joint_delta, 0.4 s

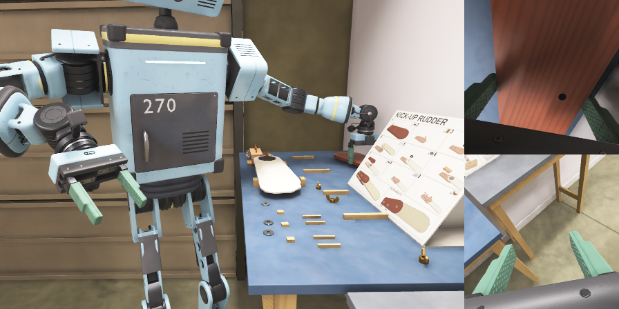R joints 71 70 -82 134 -158 46 62, 452 -218 164, 74 35 -57, 43 -90 1, 70. L joints -31 64 47 56 -107 81 108, 118 814 28, 1 0 -100, 35 94 0, 106. Torso joints 506. Base. Camera 922 -254 348, -86 45 -23, 47 88 -2

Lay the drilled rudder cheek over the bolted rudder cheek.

L428506623556490575520488 B500500500
